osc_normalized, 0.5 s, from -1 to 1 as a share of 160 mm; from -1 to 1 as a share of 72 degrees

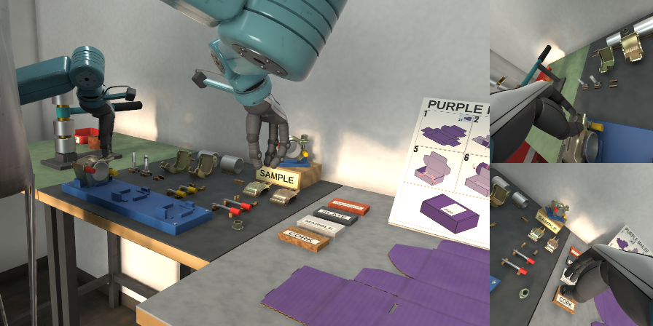R 518 -180 145, -1 1 -100, 100 0 -1, 17, tips 15 31 124, 21 63 125, 4 63 125. L 415 237 98, 1 0 -100, -58 -82 0, 8, tips 15 -30 124, 15 -64 125, 7 -43 73. Base. Camera -48 -671 335, 70 67 -25, 70 -71 6

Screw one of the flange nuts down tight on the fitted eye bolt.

[0.000, 0.000, 0.000, 0.000, 0.000, 0.000, 0.64, 0.000, 0.000, 0.000, 0.000, 0.000, 0.000, 0.000, 0.000, 0.000, 0.006, 0.003, -0.010, 0.003, -0.001, -0.593, 1.00, 0.003, -0.048, -0.016, 0.007, 0.059, -0.015, 0.000, 0.000, -0.007, 0.000, 0.000, 0.000]
